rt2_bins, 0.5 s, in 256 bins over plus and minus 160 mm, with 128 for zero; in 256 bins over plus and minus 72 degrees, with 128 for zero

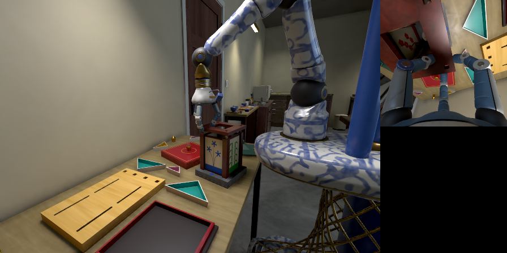R 400 182 212, -2 -2 -100, 85 52 -3, 39, tips 0 -26 147, 24 14 146, -24 14 146. Base. Camera 126 775 364, 48 -84 -23, -87 -49 -3

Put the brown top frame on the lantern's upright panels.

0 128 128 115 128 128 128 212 128 128 128 128 128 128 128 128 128 128 128 128
